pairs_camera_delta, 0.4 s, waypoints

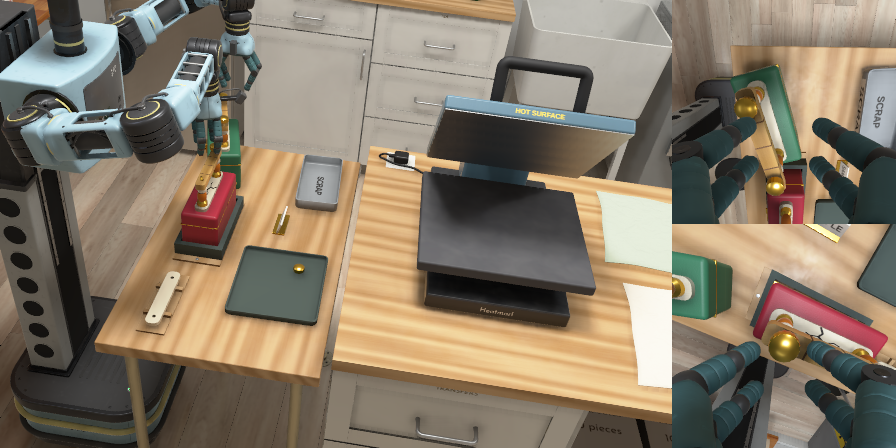R -299 -188 1619, -9 79 61, 31 61 -73, 36, tips 19 -26 131, 19 26 131, -19 26 131, -19 -26 131. L -253 -368 1794, -9 79 61, 99 15 -5, 44, tips 19 30 131, 19 -30 131, -19 -30 131, -19 30 131. Base. Camera 1090, 9 -78 -61

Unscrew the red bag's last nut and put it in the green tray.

R: position x=+3 y=-11 z=+14 rotation rx=-4.8 ry=+45.7 rz=+35.6 grip=+1 thumb thumb_x=+0 thumb_y=+0 thumb_z=+0 index index_x=+0 index_y=+1 index_z=+0 middle middle_x=+0 middle_y=+0 middle_z=+0 ring ring_x=+0 ring_y=+0 ring_z=+0 | L: grip=+1 thumb thumb_x=+0 thumb_y=+0 thumb_z=+0 index index_x=+0 index_y=+0 index_z=+0 middle middle_x=+0 middle_y=+0 middle_z=+0 ring ring_x=+0 ring_y=+1 ring_z=+0 | base forward=+0 left=+0 turn_left=+0.0
